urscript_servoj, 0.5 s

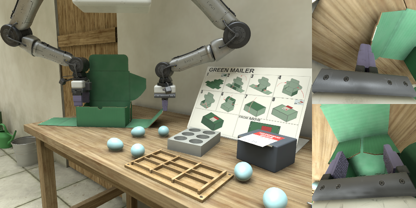R joints -37 42 -64 120 -19 -69 -3, -78 -173 100, -1 1 -100, -99 16 1, 77. L joints 19 46 -122 119 -5 -71 -76, -9 218 79, 0 1 -100, -17 -99 -1, 0. Torso joints 602. Base. Camera 1044 96 291, -98 7 -18, 8 100 0
servoj([-0.6506, 0.7322, -1.1226, 2.0874, -0.3309, -1.2078, -0.0600]) # right
rq_move(45) # right
servoj([0.3239, 0.8028, -2.1284, 2.0752, -0.0897, -1.2379, -1.3300]) # left
rq_move(255) # left
set_torso([0.602])
set_base([0.000, 0.000, 0.0000])

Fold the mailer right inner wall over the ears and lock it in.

servoj([-0.6363, 0.7311, -1.1178, 2.0746, -0.3067, -1.2028, -0.0705]) # right
rq_move(42) # right
servoj([0.3225, 0.7907, -2.1210, 2.0935, -0.1126, -1.1381, -1.3235]) # left
rq_move(146) # left
set_torso([0.601])
set_base([0.000, 0.000, -0.0001])
